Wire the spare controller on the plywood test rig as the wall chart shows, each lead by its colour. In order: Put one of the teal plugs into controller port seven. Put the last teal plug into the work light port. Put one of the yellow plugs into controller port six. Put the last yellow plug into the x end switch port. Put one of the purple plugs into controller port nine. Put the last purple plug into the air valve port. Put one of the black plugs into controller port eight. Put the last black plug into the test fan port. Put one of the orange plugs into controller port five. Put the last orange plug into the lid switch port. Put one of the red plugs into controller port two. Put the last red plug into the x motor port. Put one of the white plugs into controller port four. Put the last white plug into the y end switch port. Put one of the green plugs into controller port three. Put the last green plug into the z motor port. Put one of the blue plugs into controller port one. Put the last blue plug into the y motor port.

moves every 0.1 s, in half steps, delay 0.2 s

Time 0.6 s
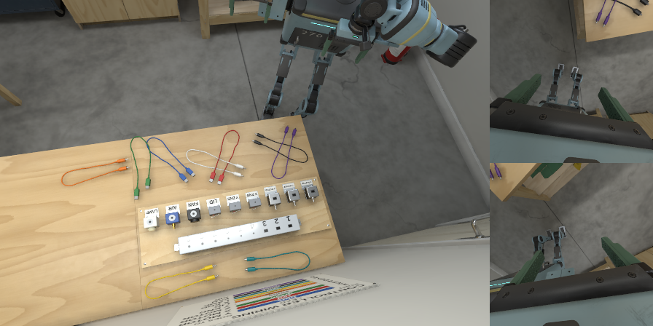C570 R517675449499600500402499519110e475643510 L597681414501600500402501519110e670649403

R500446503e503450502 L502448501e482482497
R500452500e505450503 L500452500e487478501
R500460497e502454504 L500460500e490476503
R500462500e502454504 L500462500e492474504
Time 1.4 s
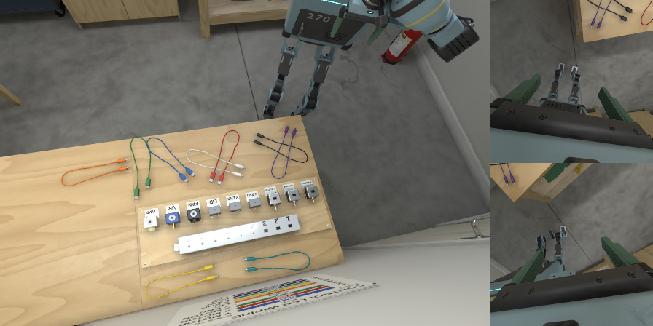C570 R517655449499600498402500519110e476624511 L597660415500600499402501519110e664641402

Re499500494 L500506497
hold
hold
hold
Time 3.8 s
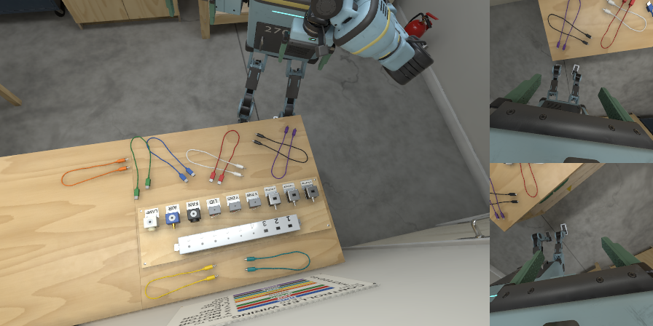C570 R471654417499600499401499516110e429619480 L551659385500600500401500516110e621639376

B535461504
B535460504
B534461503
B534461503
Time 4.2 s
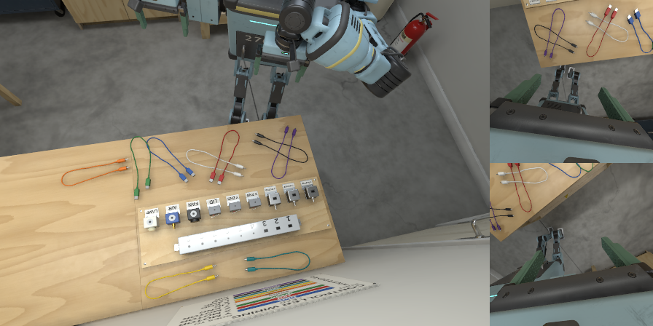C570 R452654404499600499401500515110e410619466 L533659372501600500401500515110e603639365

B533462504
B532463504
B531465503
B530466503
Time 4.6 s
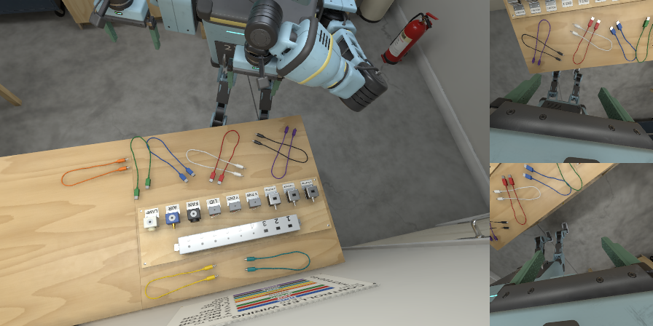C570 R433654391499600499401500514110e391619453 L515660360501600500401501514110e585639354

B529468503
B527469503
B525471503
L502500501 B523473503
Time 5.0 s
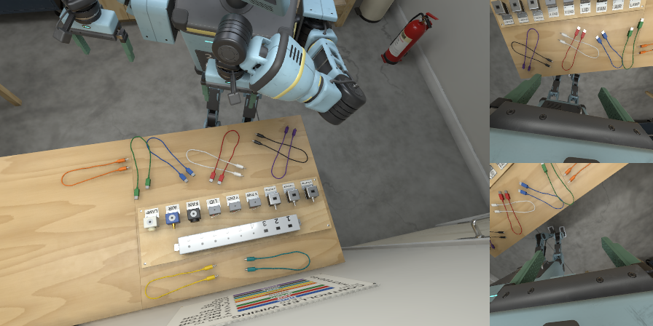C570 R418654379500600499401500513110e374619440 L499660349501600500401501513110e570639343

B521476502
B519479502
B517481502
B515484501
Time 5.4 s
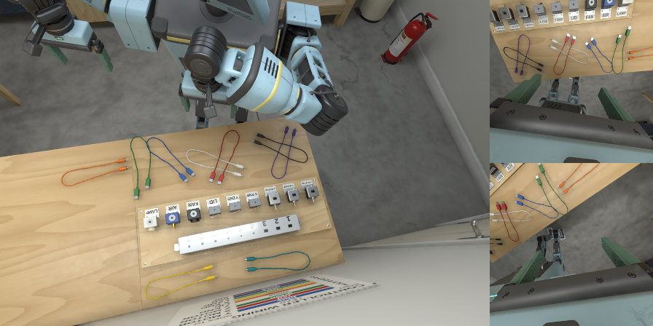C570 R406654370500600499401500512110e361619431 L487660341501600500401501512110e557639335

B512487501
B509490501
B506493501
B503496500
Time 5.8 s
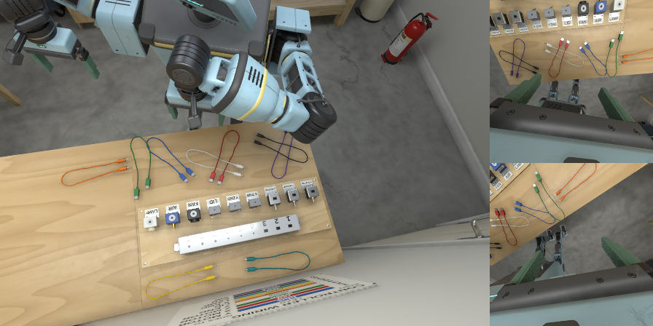C570 R399654365500600499401500512110e353619424 L480660336501600500401501512110e550639330

hold
hold
hold
hold
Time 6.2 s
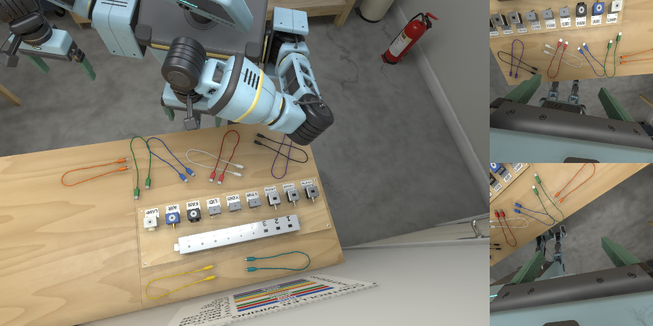C570 R397654364500600499401500512110e351619423 L479660335501600500401501512110e548639328

hold
hold
hold
hold
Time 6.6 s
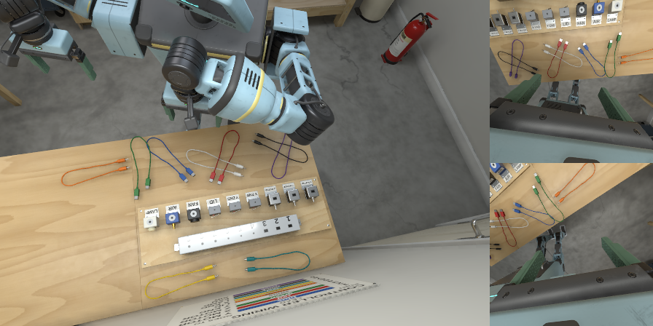C570 R397654364499600499401500512110e351619423 L479660335501600500401501512110e548639328

hold
L498500503502500501500
L494502508505498503500
L492504511510498507500
L489502516512496511500e510502500
L487502522514494512500e513504499
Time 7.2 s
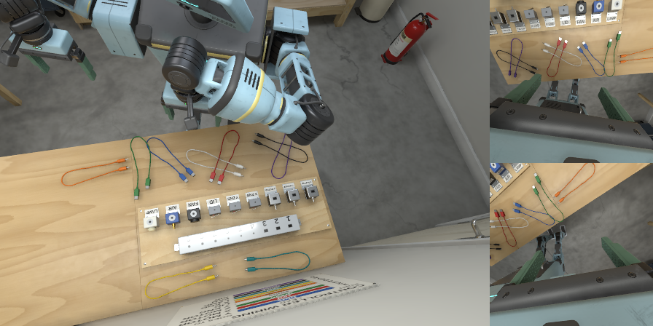C570 R397654364499600499401500512110e351619423 L479660336499600502401499511110e548639328

L483500527518494513500e513504499
L481500531523492516500e514510498
L478494536526490518500e512514496
L477490540531490519500e512514496
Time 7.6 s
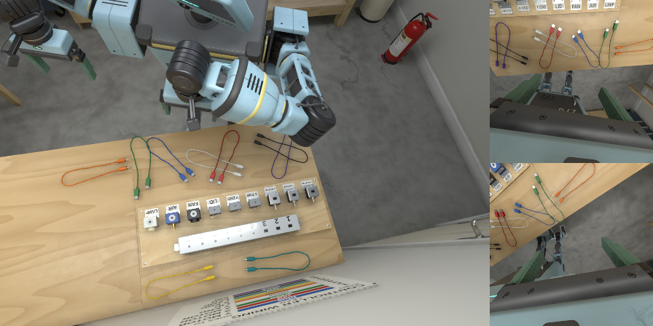C570 R397654364499600499401500512110e351619423 L476660340491599512401490507110e550640328

L477486543535488520500e517514497
L475478546540484520500e521514498
L474468548545482519500e521516498
L475462546549480520500e519522497
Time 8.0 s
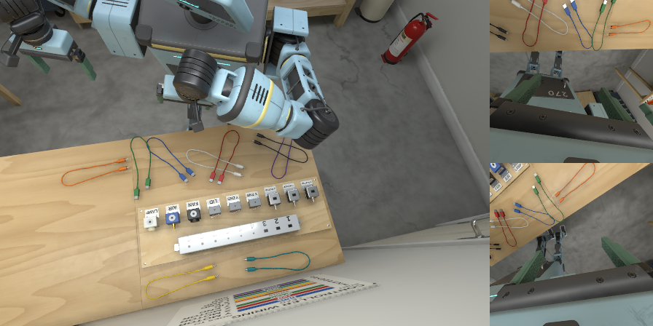C570 R397654364500600499401500512110e351619423 L471658349475591532403476495110e553643327

L476450544553478518500e524524497
L477440540559476517500e523520499
L478432531562476516500e527522499
L481424523566474514500e527524499
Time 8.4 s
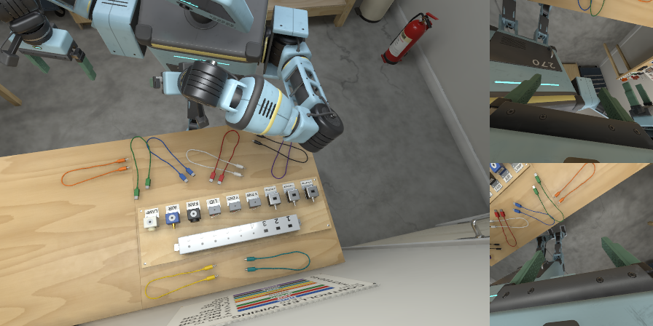C570 R397654364500600499401500512110e351619423 L465650359456570556410468470110e557647327

L485416511571474510500e527528499
L488410496576474509500e526526501
L490408479579474506500e528526502
L495410462583474504500e529526503
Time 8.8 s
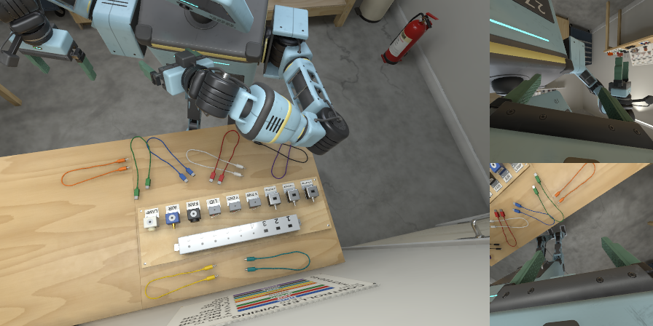C570 R397654364500600499401500512110e351619423 L460633364438533571422483440110e563651327

L497416444587474502500e531528505
L500422427589474499500e533530506
L504434410592476498500e531528507
L509452396593476496500
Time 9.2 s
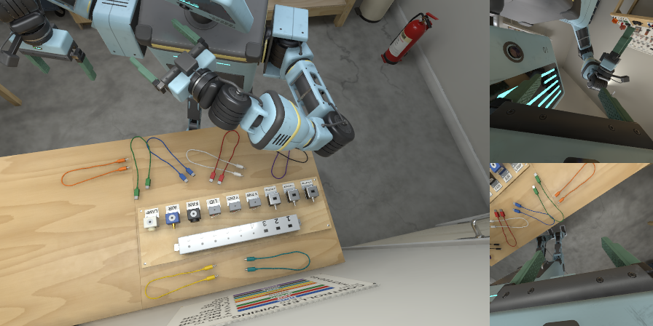C570 R397654364500600499401500512110e351619423 L459614356423488563436523427110e569656328

L513470384594476495500
L517488378594478495500
L521508376592478494500
L527528375592476494500
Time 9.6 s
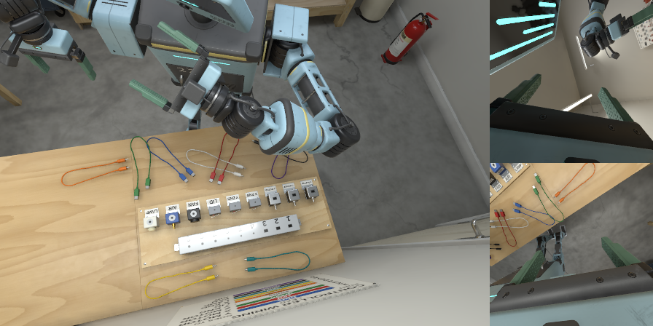C570 R397654364500600499401500512110e351619423 L461603334414458528450570449110e576662330

L532546378591476495500
L540562384588476496500
L546576393584476495500e530518516
L549588405584474495500e530520516
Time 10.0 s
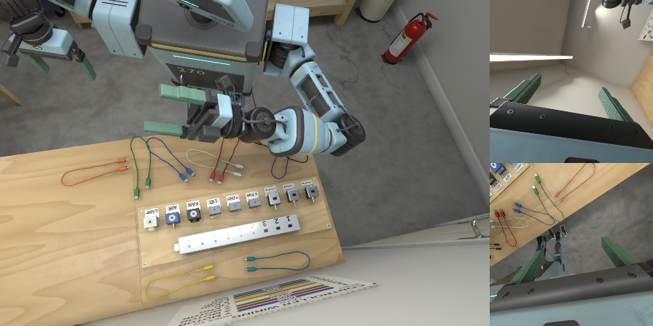C570 R397654364500600499401500512110e351619423 L466609308411458482457590500110e583666333

L553598417581472496500
L558602431576472497500
L562606446573472497500
L566608461571470496500
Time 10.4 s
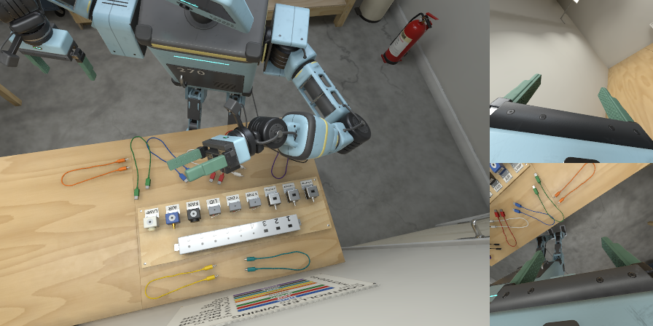C570 R397654364500600499401500512110e351619423 L477627287418484446455577546110e589670336

L568606472567470495500
L567604484562470495500
L566600497558470494500e519510515
L566592507553472493500e517510514
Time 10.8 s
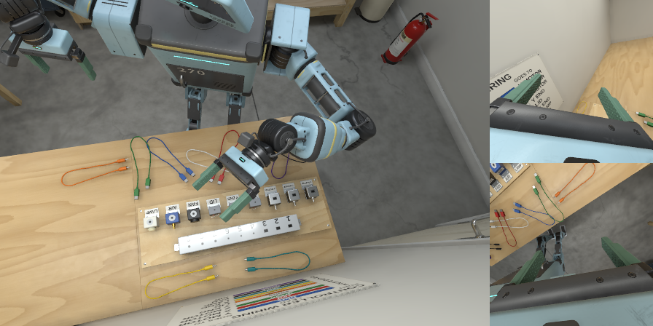C570 R397654364500600499401500512110e351619423 L492650278432519430443547568110e595672340

L566584514551472494500e519506515
L561578521547474492500e517504514
L558568526543476491500e511504512
L554562528537476492500
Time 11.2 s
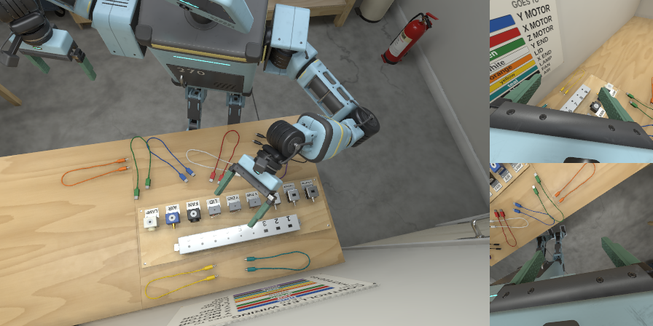C570 R397654364500600499401500512110e351619423 L506671279448551431429520568110e600674344

L551554528535478492500
L545548529530480492500
L539538527526484491500
L536532525523486492500
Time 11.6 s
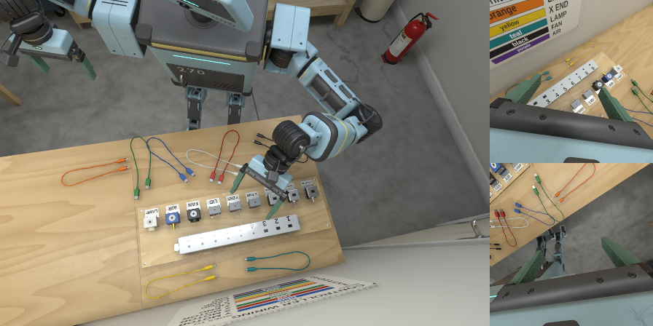C570 R397654364499600499401500512110e351619423 L518685285463572441419506558110e603675347

L531526522519488494500e505506506
L523520519515490496500
L519514515511492495500
L512508511508494496500
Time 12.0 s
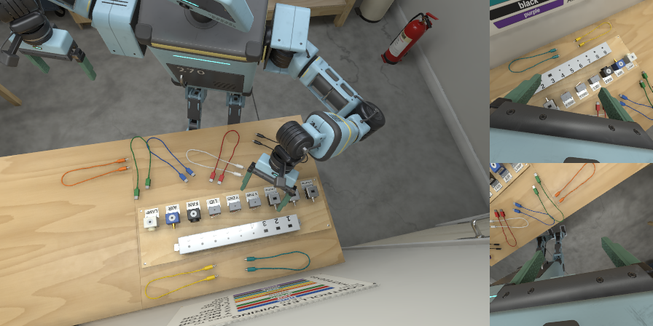C570 R397654364499600499401500512110e351619423 L526692291473583451413501549110e605675349

L507504505
L502502501
hold
hold
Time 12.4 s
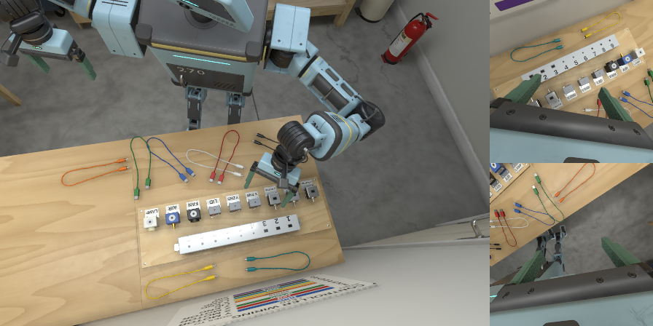C570 R397654364500600499401500512110e351619423 L529694293477587455411500545110e605675350

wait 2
R503502500500502497500
R508504499499506492500
R512504496499508487500
R516504494498512482500e495510507
